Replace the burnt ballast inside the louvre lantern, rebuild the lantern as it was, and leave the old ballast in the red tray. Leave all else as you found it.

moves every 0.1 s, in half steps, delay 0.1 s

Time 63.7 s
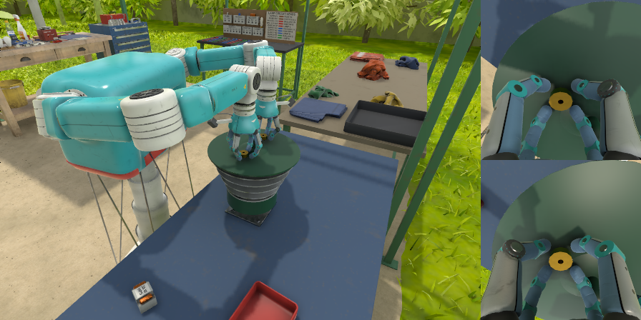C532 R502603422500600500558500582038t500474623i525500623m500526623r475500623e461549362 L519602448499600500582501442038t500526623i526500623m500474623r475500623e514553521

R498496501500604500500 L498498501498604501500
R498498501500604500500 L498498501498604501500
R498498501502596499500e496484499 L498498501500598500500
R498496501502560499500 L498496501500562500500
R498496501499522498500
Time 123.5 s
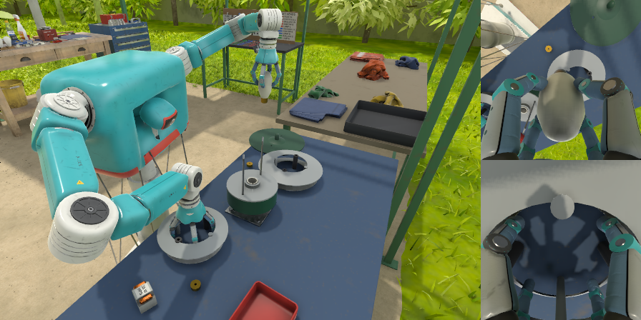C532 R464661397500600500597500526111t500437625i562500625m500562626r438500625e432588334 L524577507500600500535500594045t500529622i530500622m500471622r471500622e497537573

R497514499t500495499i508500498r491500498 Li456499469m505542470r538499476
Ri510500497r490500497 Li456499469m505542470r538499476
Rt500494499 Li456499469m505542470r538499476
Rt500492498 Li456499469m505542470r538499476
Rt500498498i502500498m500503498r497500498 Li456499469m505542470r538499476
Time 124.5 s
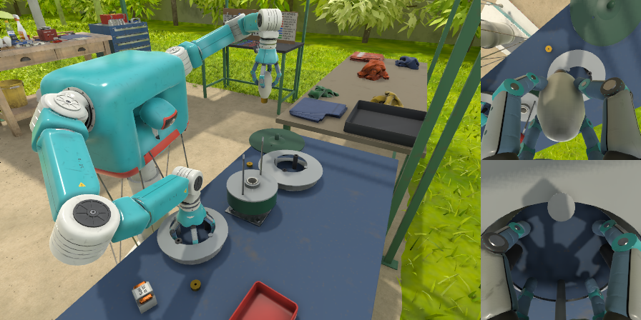C532 R464663397500600501597500526097t500446623i555500624m500556624r445500624e432589334 L524577507500600500535500594045t500529622i530500622m500471622r471500622e497537573

R498442501t500505500i495500500m500490500r511500500 Li456499469m505542470r538499476
R500420500t500506500i495500500m500496500r505500500 Li456499469m505542470r538499476
R500404500t500506500i496500500m500495500r504500500 Li456499469m505542470r538499476
R498396501t500498500i494500499m500495499r506500499 Li456499469m505542470r538499476
R498392501t500507499i482500497m500481497r517500497e506428494 Li456499469m505542470r538499476
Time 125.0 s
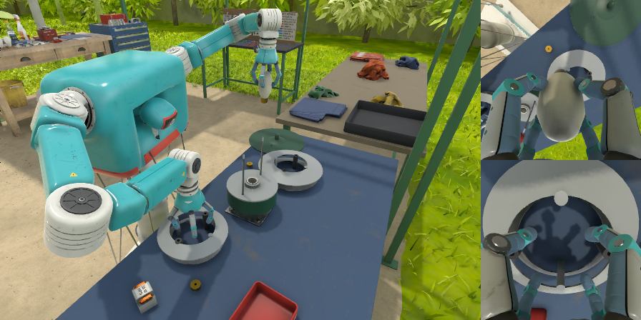C532 R464647397500600500597500526077t500456623i545500623m500546623r456500623e433580332 L523576507500600500535500594045t500529622i530500622m500471622r471500622e497537573

R499392503t500503500i496500500m500496500r504500500 Li456499469m505542470r538499476
R501390504t500502500i504500501m500503500r495500501 Li456499469m505542470r538499476
R506392506m500508501 Li456499469m505542470r538499476
R511394513 Li456499469m505542470r538499477
R523402524 Li456499469m505542470r538499477
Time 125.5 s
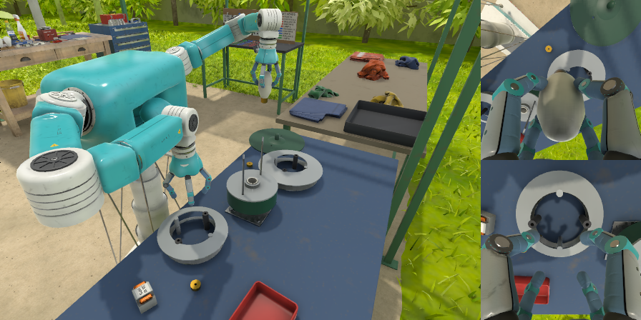C532 R465617397500600500597500526069t500458623i540500623m500541623r459500623e434561331 L523576507500600500535500594045t500529622i530500622m500471622r471500622e497537573

R535410537 Li456499469m505542470r538499477
R551428553 Li456499469m505542470r538499477
R563450563 Li456499469m505542470r538499477
R571474569 Li456499469m505542470r538499477
R574492572 Li456499469m505542470r538499477
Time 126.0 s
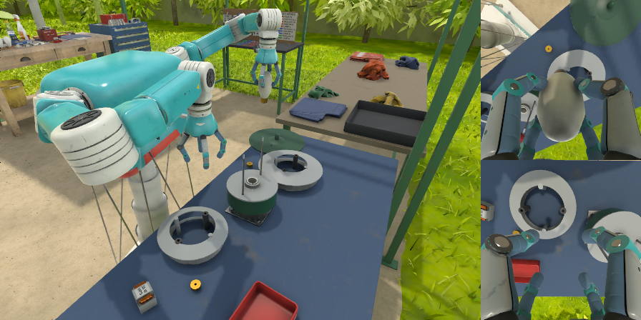C532 R476596409500600500597500526071t500458623i542500623m500543623r457500623e447551343 L523576507500600500535500594045t500529622i530500622m500471622r471500622e497537573

R573500573 Li456499469m505542470r538499477
R573500573 Li456499469m505542470r538499477
R569500570 Lt501471485i456499469m505542470r538499477
R566498565 Lt501471485i456499469m505542470r538499477
R553498552 Li456499469m505542470r538499477
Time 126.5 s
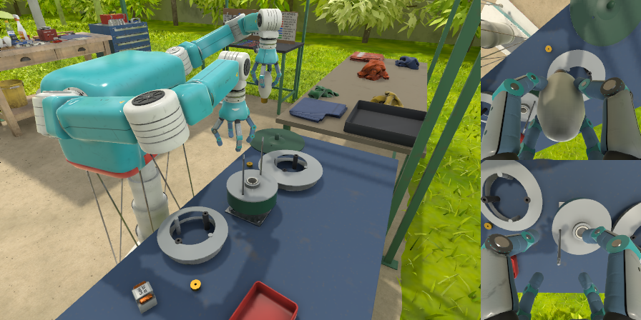C532 R497596429499600500597501526071t500458623i542500623m500543623r457500623e464551365 L524576507500600500535500594045t500529622i530500622m500471622r471500622e497537573

R538498540 Li456499469m505542470r538499477
R520498523 Li456499469m505542470r538499477
Li456499469m505542470r537499477
Li456499469m505542470r537499477
Li456499469m505542470r537499477
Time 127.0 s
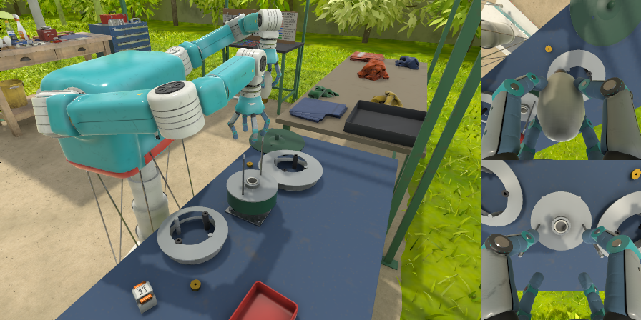C532 R506596438500600500597500526071t500458623i542500623m500543623r457500623e468551377 L524577507500600500535500594045t500529622i530500622m500471622r471500622e497537573

R500502500 Li456499469m505542470r537499477
R505518496 Li456499469m505542470r537499477
R510540492e500518494 Li456499469m505542470r537499477
R512564492e503528497 Li456499469m505542470r537499477
R509580495 Li456499469m505542470r537499477
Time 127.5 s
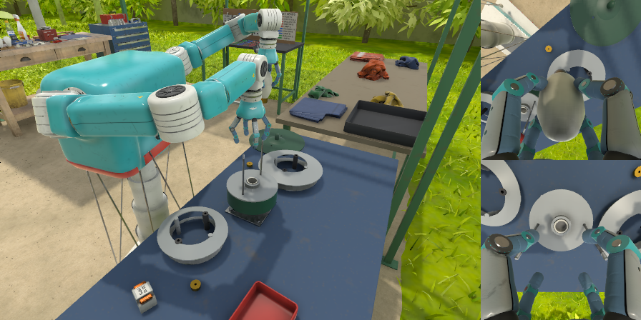C532 R507601437500600500597500526071t500458623i542500623m500543623r457500623e468553376 L523577507500600500535500594045t500529622i530500622m500471622r471500622e497537573

R505590496 Li456499469m505542470r537499477
R501592497 Li456499469m505542470r537499477
R500584500 Lt501471485i456499469m506542470r537499478
R500574500 Lt501471485i456499469m506542470r537499478
R500560500 Lt501471485i456499469m506542470r537498478
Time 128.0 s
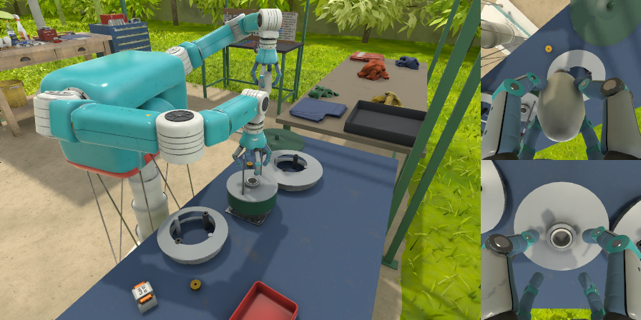C532 R509625436500600500597500526071t500458623i542500623m500543623r457500623e469566376 L524577507500600500535500594045t500529622i530500622m500471622r471500622e497537573

R498550501 Lt501471485i456499469m506542470r537498478
R498540501 Lt501471485i456499469m506542470r537498478
R498532501 Lt501471485i456499469m506542470r537498478
R498520501 Lt501471485i456499469m506542470r537498478
Lt501471485i456499469m506542470r537498478
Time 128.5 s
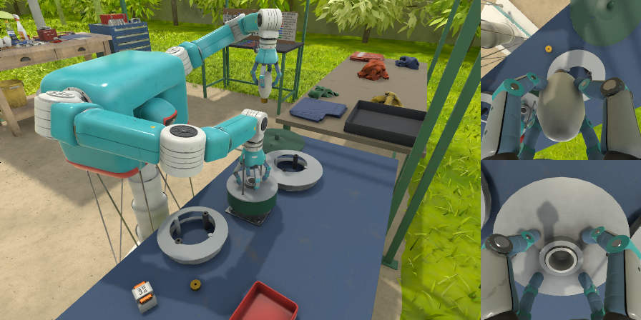C532 R509639436500600500597500526071t500458623i542500623m500543623r457500623e469575377 L524576507500600500535500594045t500529622i530500622m500471622r471500622e497537573

Lt501471485i456499469m506542470r537498478
Ri501500500 Lt501471485i456499469m506542470r537498478
Rt500504500i496500500m500496500r504500500 Lt501471485i456499469m506542470r537498478
Rt500512500i488500500m500488500r512500500 Lt501471485i456499469m506542470r537498478
Rt500512500m500488500 Lt501471485i456499469m506542470r537498478
Rt500510500i488500500m500489500r512500500 Lt501471485i456499469m506542470r537498478
Rt500511497i484500496m500483495r517500495 Lt501471485i456499469m506542470r537498478
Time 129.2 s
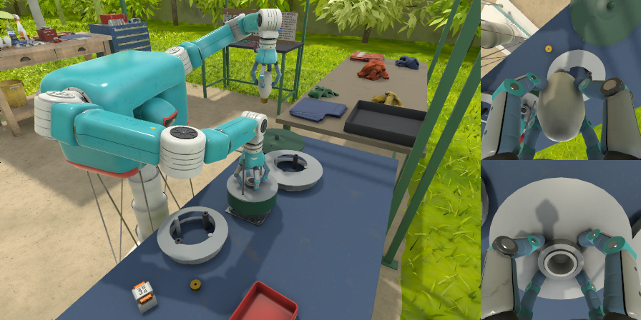C532 R509640436500600500597500526053t500467623i535500623m500534623r465500623e469575377 L523576507500600500535500594045t500529622i530500622m500471622r471500622e497537573

Rt500525488i464500481m500463480r537500481 Lt501471485i456499469m506542470r537498478
Rt500537474i453500462m500450459r549500460 Lt501471485i456499469m506542470r537498478
Rt500537473i453500461m500450457r550500458 Lt501471485i456499469m506542470r537498478
Rt500536475i454500463m500451459r549500460 Lt501471485i456499469m506542470r537498478
Lt501471485i456499469m506542470r537498478
Rt500536474i454500461m500450457r549500458 Lt501471485i456499469m506542470r537498478
R498494501 Lt501471485i456499469m506542470r537498478
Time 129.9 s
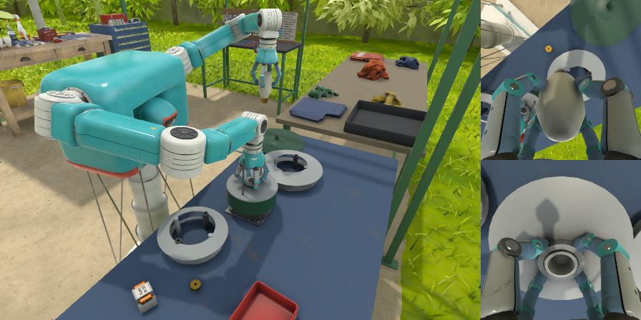C532 R509640436500600500597500526045t500472622i528500621m500531622r470500622e469575377 L524576507500600500535500594045t500529622i530500622m500471622r471500622e497537573

R498482501 Lt501471485i456499469m506542470r537498478
R498468501 Lt501471485i456499469m506542470r537498478
R500450500t500537473i453500460m500450456r550500457e503466497 Lt501471485i456499469m506542470r537498478
R498438501i453500459m500449455r550500456 Lt501471485i456499469m506542470r537498478
R498428501 Lt501471485i456499469m506543470r537498478
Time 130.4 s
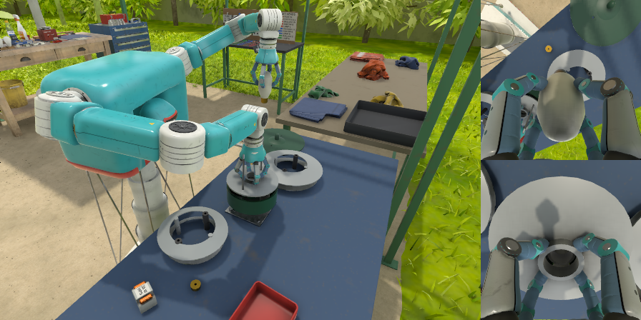C532 R509633436500600500597500526045t500472621i528500621m500531622r470500622e469571376 L524577507500600500535500594045t500529622i530500622m500471622r471500622e497537573

R498426501 Lt501471485i456499469m506543470r537498478
R498422501 Lt501471485i456499469m506543470r537498478
R498424501 Lt501471485i456499469m506543470r537498478
R498424501 Lt501471485i456499469m506543470r537498478
R498424501 Lt501471485i456499469m506543470r536498478
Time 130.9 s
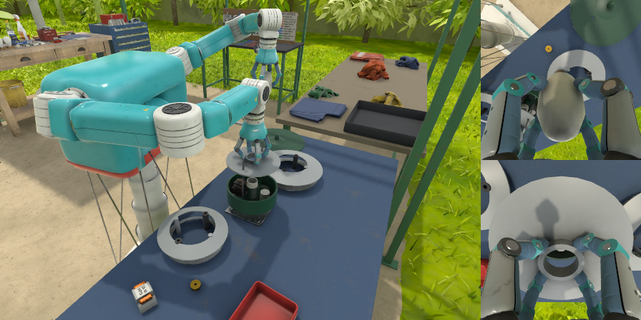C532 R509614436500600500597500526045t500472621i528500621m500531622r470500622e469561375 L524576507500600500535500594045t500529622i530500622m500471622r471500622e497537573

R498422501 Lt501471485i456499469m506543470r536498478
R493426498 Lt501471485i456499469m506543470r536498478
R480432485e487462481 Lt501471485i456499469m506543470r536498478
R463442472e482468464 Lt501471485i456499469m506543470r536498479
R446462457e472478442 Lt501471485i456499469m506543470r536498479
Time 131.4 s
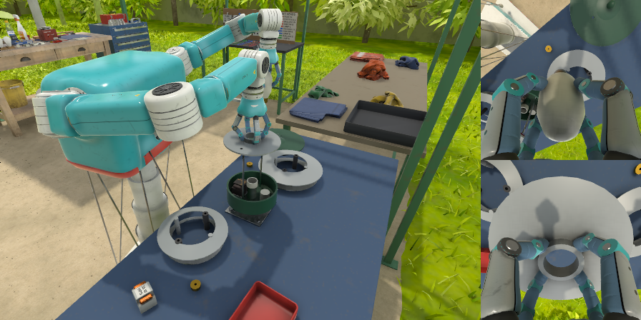C532 R507595434500600500597500526045t500472621i528500621m500531622r470500622e467551374 L524576507500600500535500594045t500529622i529500622m500471622r471500622e497537573

R436480447 Lt501471485i456499469m506543470r536498479
R431492443 Lt501471485i456499469m506543470r536498479
R429496444 Lt501471485i456499469m506543470r536498479
R431496443 Lt501471485i456499469m506543470r536498479
R431498443m499449455 Lt501471485i456499469m506543470r536498479
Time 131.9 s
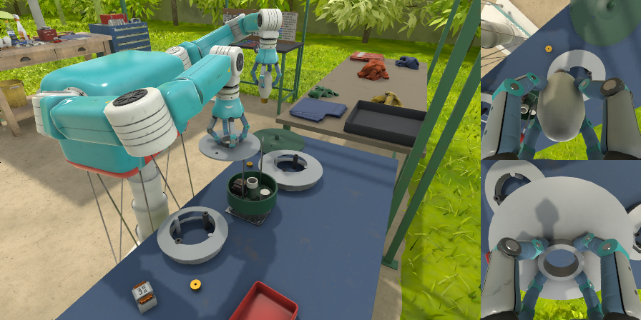C532 R489591419500600500597500526045t500472621i528500621m500531622r470500622e458548356 L524577507500600500535500594045t500529622i529500622m500471622r471500622e497537573

R431502443m499449455 Lt501471485i456499469m506543470r536498479
R433508444m499449455 Lt501471485i456499469m506543470r536498479
R437524449m499449455 Lt501471485i456499469m506543470r536498479
R443542454m499449455 Lt501471485i456499469m506543470r536498479
R454560463m499449455 Lt501471485i456499469m506543470r536498479
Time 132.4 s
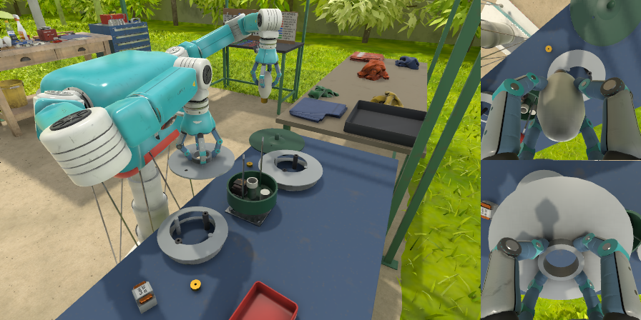C532 R472596404500600500597500526045t500472621i528500621m500531622r470500622e443550339 L524576507500600500535500594045t500529622i529500622m500471622r471500622e497537573

R468570473m499449455 Lt501471485i456499469m506543470r536498479
R477578482m498449455 Lt501471485i456499469m506543470r536498479
R484582489m498449455 Lt501471485i456499469m506543470r536498479
R491584492m498449455e491546490 Lt501471485i456499469m506543470r536498479
R495584497m498449455e497550499 Lt501471485i456499469m507543469r536498479
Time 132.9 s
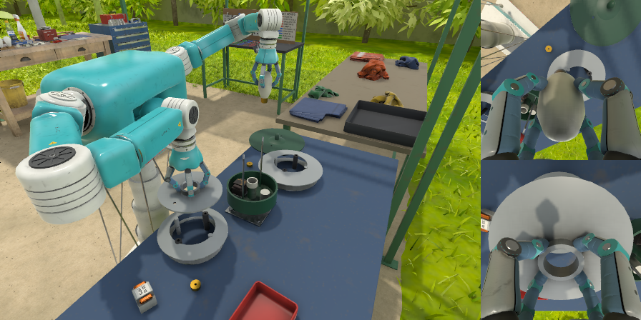C532 R465618397500600500597500526045t500472621i528500621m500530622r470500622e434562331 L524576507500600500535500594045t500529622i529500622m500471622r471500622e497537573

R498584501m498449455e501552502 Lt501471485i456499469m507543469r536498479
R499582503m498449455e501550504 Lt501471485i456499469m507543469r536498479
R498572501m498449455 Lt501471485i456499469m507543469r536498479
R498558501m498449455 Lt501471485i456499469m507543469r536498479
R498544501i453501460m498449455 Lt501471485i456499469m507543469r536498479
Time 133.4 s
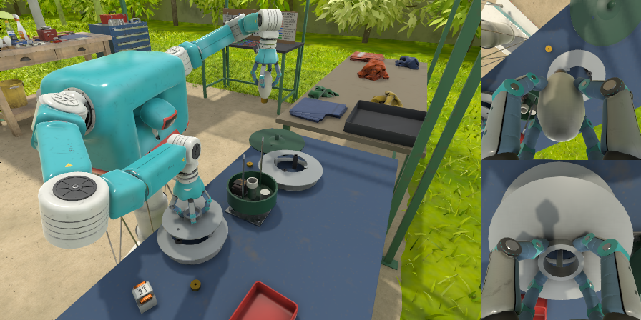C532 R464641397500600500597500526045t500472621i528500621m500531622r470500622e434575332 L524577507500600500535500594045t500529622i529500622m500471622r471500622e497537573

R498534501i453501460m498449455 Lt501471485i456499469m507543469r536498479
R498526501i453501460m498449455 Lt501471485i456499469m507543469r536498479
R498518501i453501460m498449455r550501456 Lt501471485i456499469m507543469r536498479
R498506501i453501460m498449455r550501456 Lt501471485i456499469m507543469r536498479
R498500501i453501460m498450455r550501456 Lt501471485i456499469m507543469r536498479
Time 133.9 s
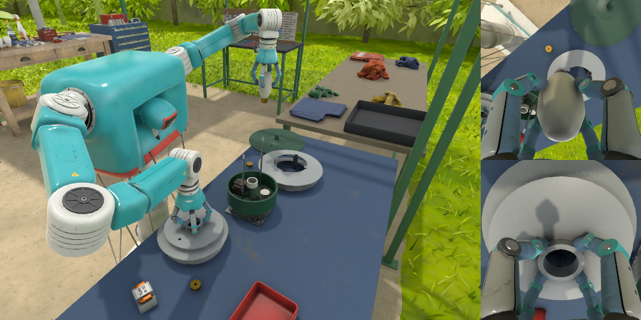C532 R464649397500600500597500526045t500472621i528500621m500530622r470500622e434582333 L523576507500600500535500594045t500529622i529500622m500471622r471500622e497537573

Ri453501460m498449455r550501456 Lt501471485i456499469m507543469r536498479
Ri453501459m498449454r550501455 Lt501471485i456499469m507543469r536498479
R498502501t500530482i460501473m498456469r544501470 Lt501471485i456499469m507543469r536498479
R498500501t500512496i483500494m499481494r518500494 Lt501471485i456499469m507543469r536498479
R498498501t500499500i500500501m500500501r500500501 Lt501471485i456499469m507543469r536498479
R498496501t500498500i502500500m500502500r498500500 Lt501471485i456499469m507543469r536498479
R497492499t500498500i502500500m500503500r498500500 Lt501471485i456499469m507543469r536498479
R497476499t500497500i503500500m500503500r497500500 Lt501471485i456499469m507543469r536498479
R498454501t500489500i511500500m500510500r491500500 Lt501471485i456499469m507543469r536498479
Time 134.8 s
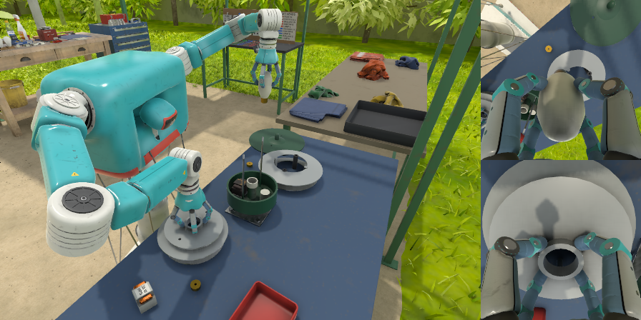C532 R464649397500600500597500526051t500469622i531500622m500534623r467500623e433581333 L524577507500600500535500594045t500529622i529500622m500471622r471500622e497537573

R498436501t500490501i511500501m500508500 Lt501471485i456499469m507543469r536498479
R498424501 Lt501471485i456499469m507543469r535498479
R499410503t500497501 Lt501471485i456499469m507543469r535498479
R501400502500498500500 Lt501471485i456499469m507543469r535498479
R504394507500490500500 Lt501471485i456499469m507543469r535498479
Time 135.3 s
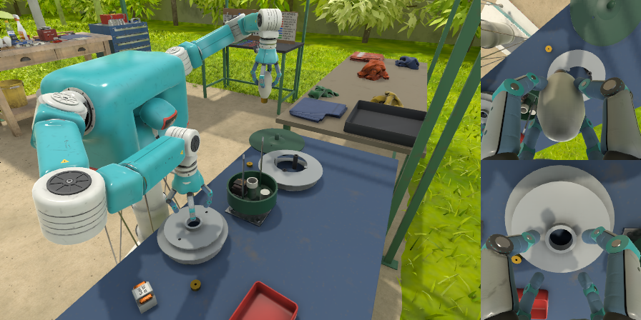C532 R464631397500600500597500526070t500459623i542500623m500542623r458500623e434571331 L523576507500600500535500594045t500529622i529500622m500471622r471500622e497537573

R509394514500482500500e514434510 Lt501471485i456499469m507543469r535498479e500500500
R517400526500472500500 Lt501471485i456499469m507543469r535498479
R527408537500466500500 Lt501471485i456499469m507543469r535498479
R540424552500462500500 Lt501471485i456499469m507543469r535498479
R551446565500462500500 Lt501471485i456499469m507543469r535498479
